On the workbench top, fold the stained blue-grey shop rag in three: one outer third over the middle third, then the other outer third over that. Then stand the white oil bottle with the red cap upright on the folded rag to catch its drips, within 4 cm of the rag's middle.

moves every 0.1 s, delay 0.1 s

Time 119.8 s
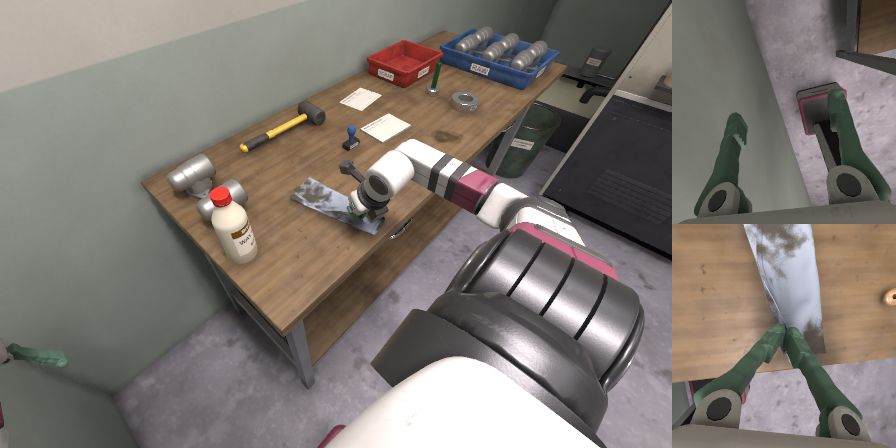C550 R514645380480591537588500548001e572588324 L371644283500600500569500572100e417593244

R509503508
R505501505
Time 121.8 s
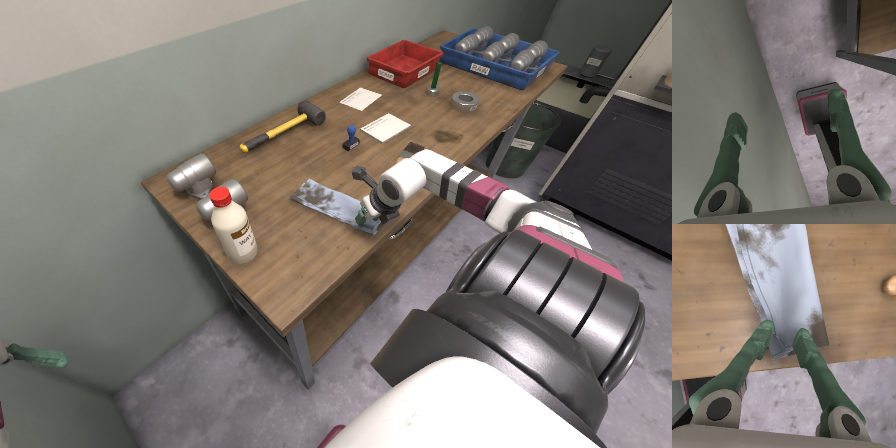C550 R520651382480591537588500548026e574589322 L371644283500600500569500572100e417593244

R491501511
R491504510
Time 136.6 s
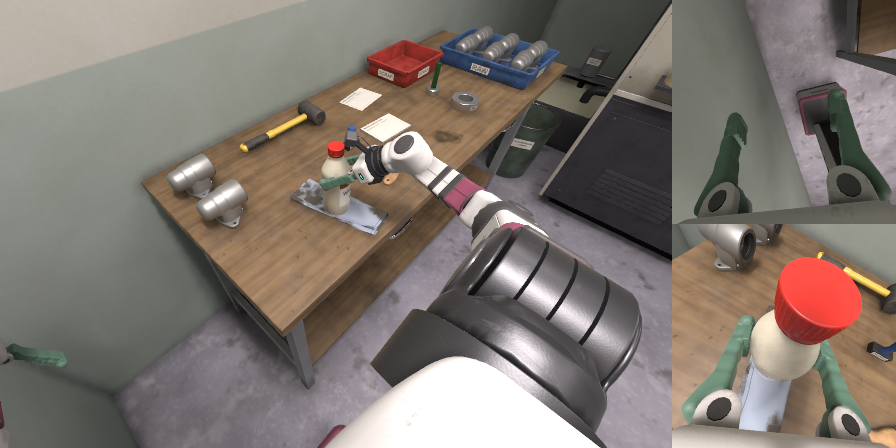C550 R497629400426557536543500590070e564593327 L371644283500600500569500572100e417593244

hold
hold
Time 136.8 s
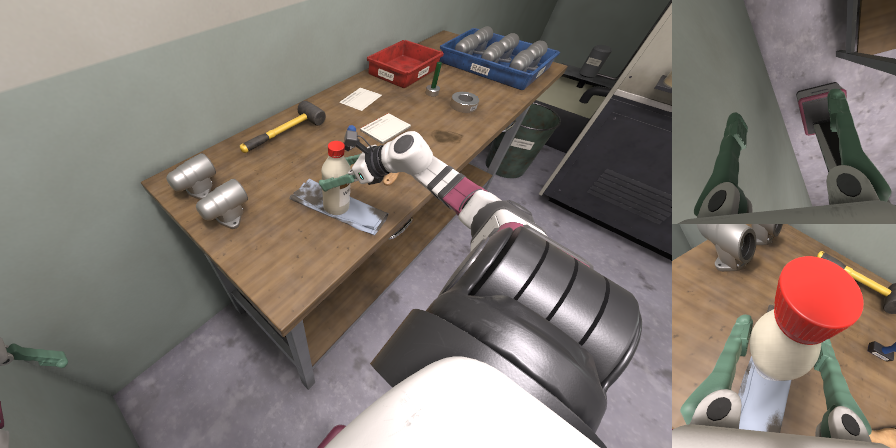C550 R497630400426557535543500590079e564593327 L371644283500600500569500572100e417593244

hold
hold
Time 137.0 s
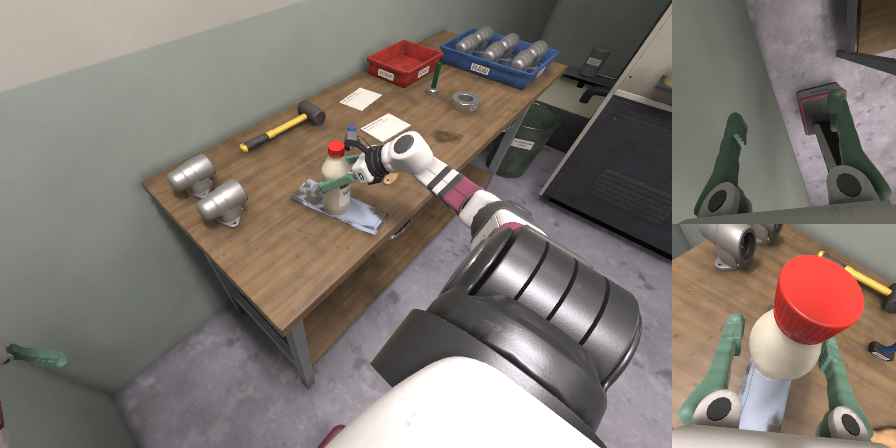C550 R497630400426557535543500590096e564593327 L371644283500600500569500572100e417593244

hold
R503499498
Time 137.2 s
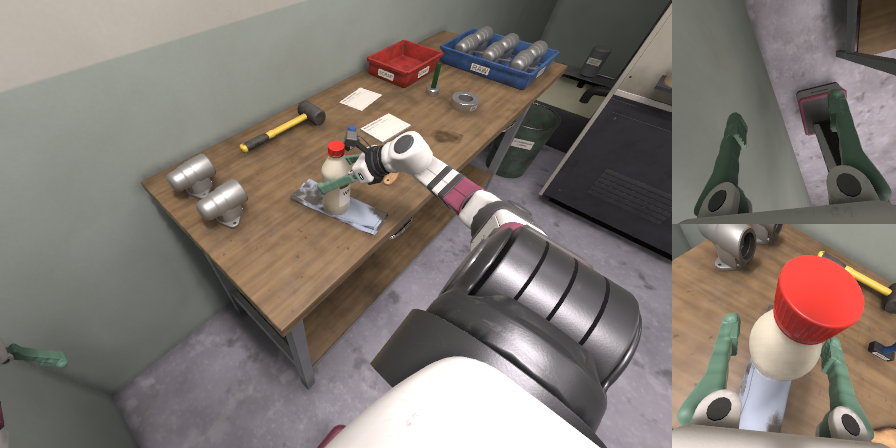C550 R497630400426557535543500590100e563593327 L371644283500600500569500572100e417593244

R507498496
R515495493
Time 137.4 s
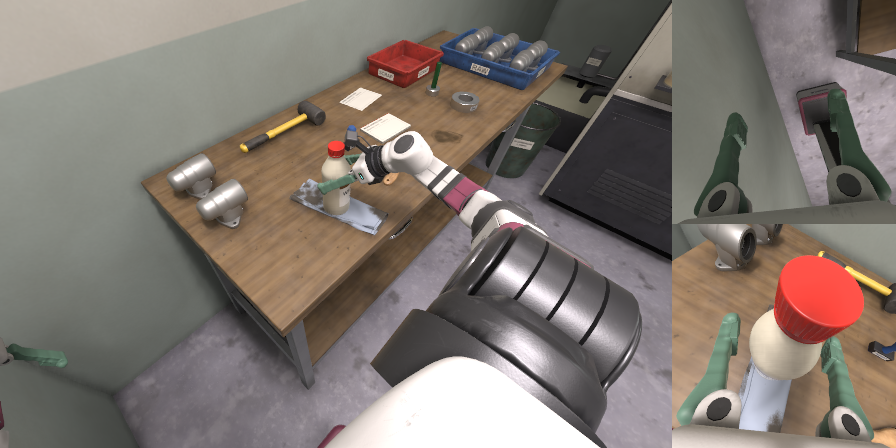C550 R498630399426557535543500590100e564593326 L371644283500600500569500572100e418593244

R525492488
R530491485
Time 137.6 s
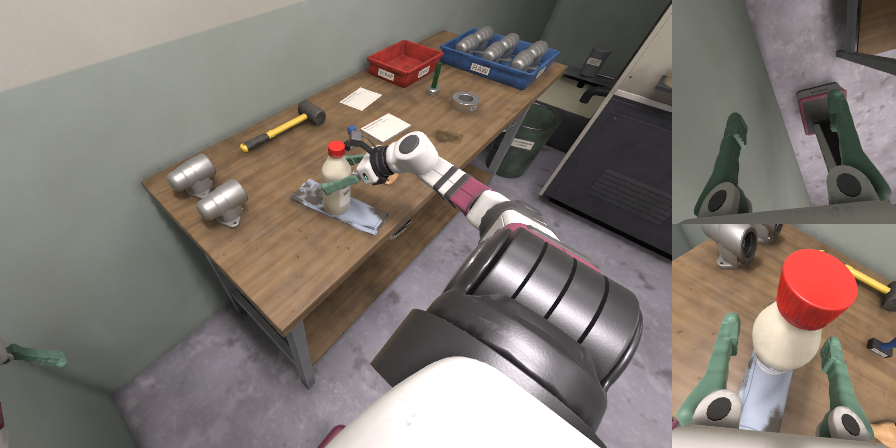C550 R502628397426557535543500590100e571590324 L371644283500600500569500572100e418593243

R531490484
R527492487
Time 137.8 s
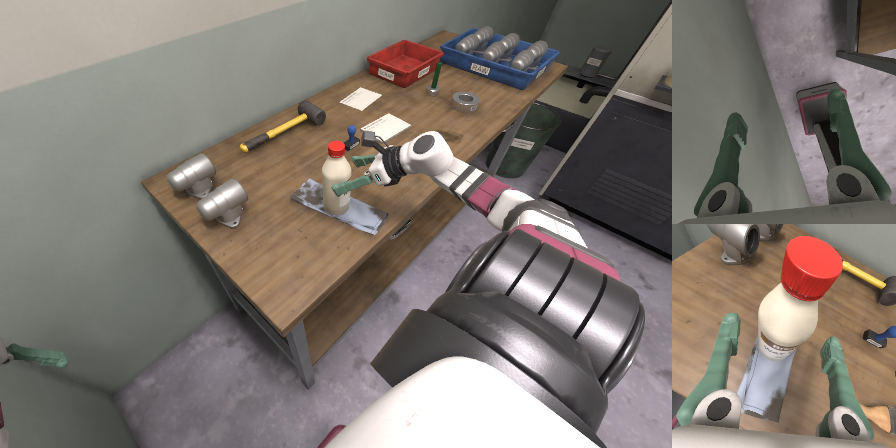C550 R507627395426558535544500590100e575588322 L371644283500600500569500572100e418593244

R518495491
R509497495
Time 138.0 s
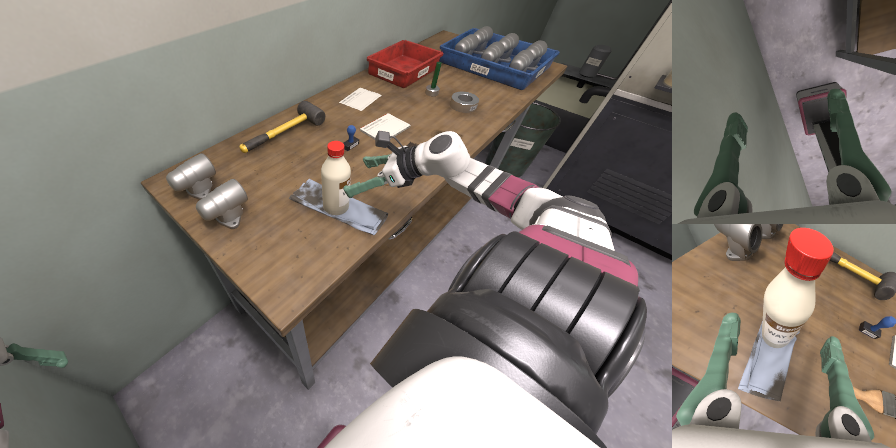C550 R515624391426558535543500590100e582582319 L371643283500600500569500572100e417593244

hold
hold
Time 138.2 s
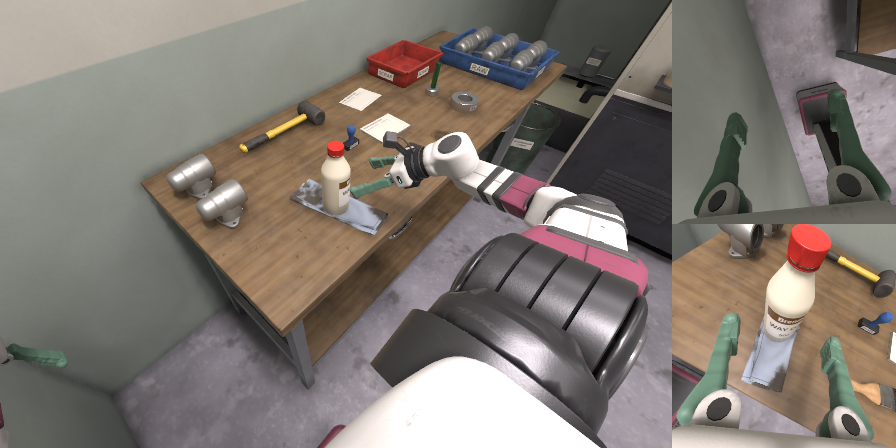C550 R516624391426557535543500590100e583582319 L371644283500600500569500572100e417593244

hold
hold
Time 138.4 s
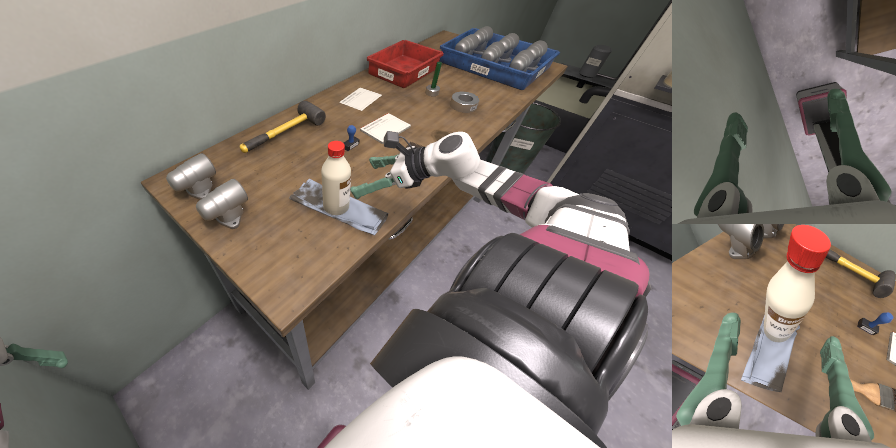C550 R516624390426557535543500590100e583582318 L371644283500600500569500572100e418593243

hold
hold
R501500500
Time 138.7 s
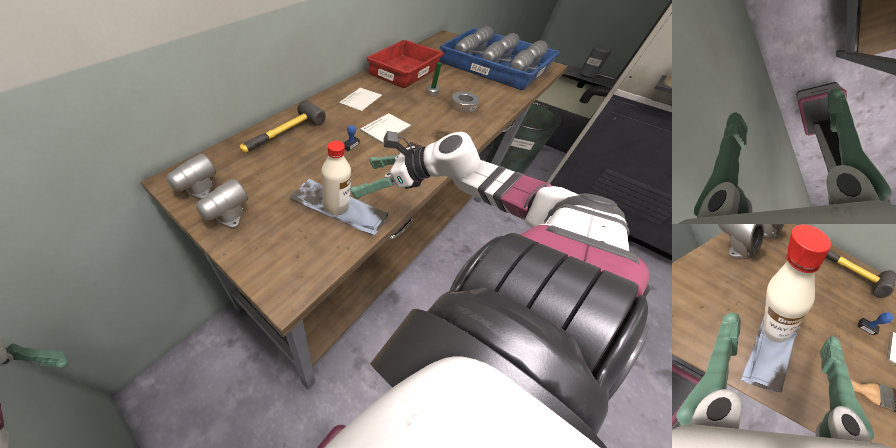C550 R516624390426557535543500590100e583582318 L371644283500600500569500572100e417593244

hold
hold
R500500500
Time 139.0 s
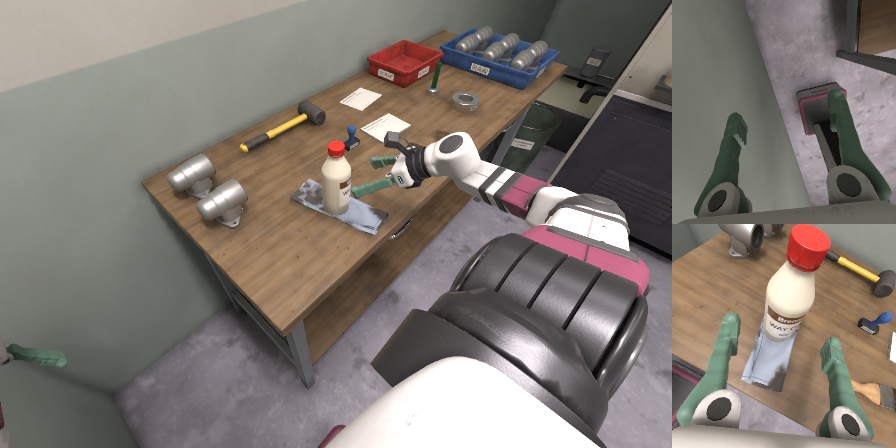C550 R516624390426557535543500590100e583582318 L371644283500600500569500572100e418593244

hold
hold
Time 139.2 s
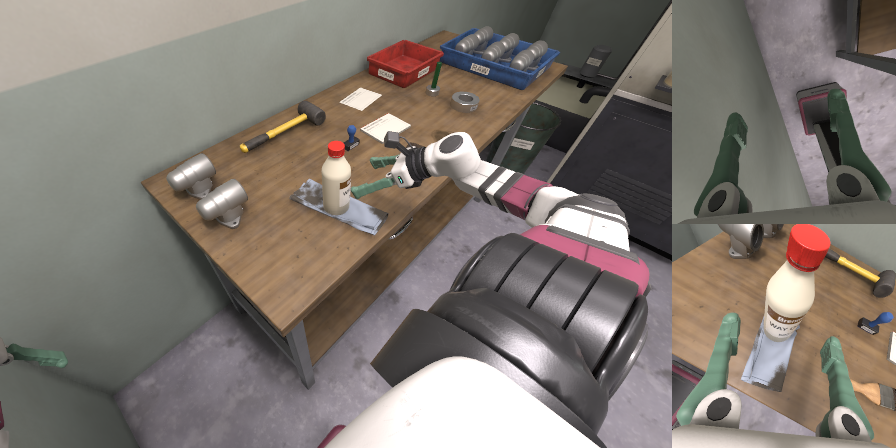C550 R516624391426557535543500590100e583582318 L371644283500600500569500572100e417593244

R500500500
hold
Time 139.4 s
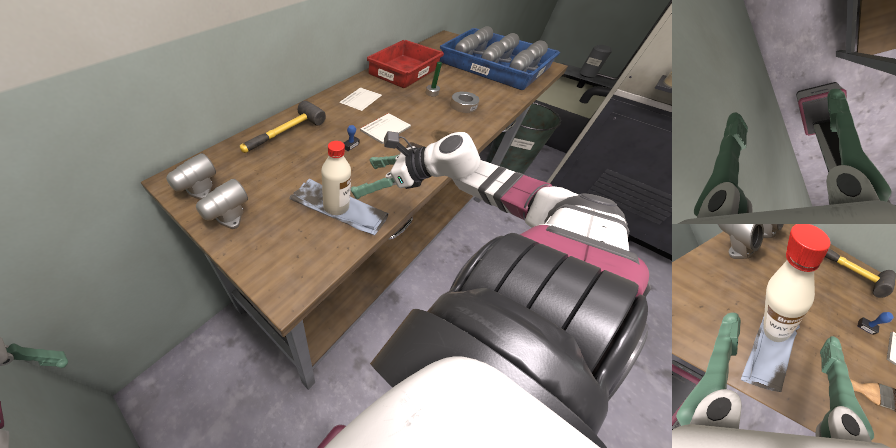C550 R516624391426557535543500590100e583582318 L371644283500600500569500572100e417593244

hold
hold
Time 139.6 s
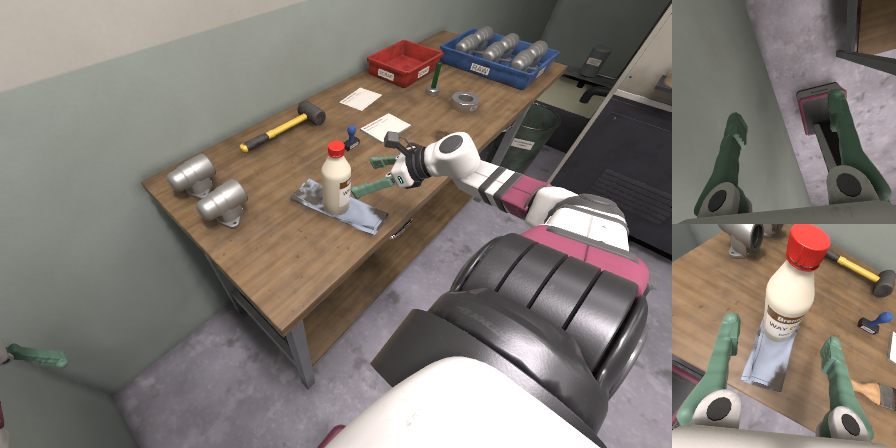C550 R516624391426557535543500590100e583582318 L371644283500600500569500572100e417593244

done
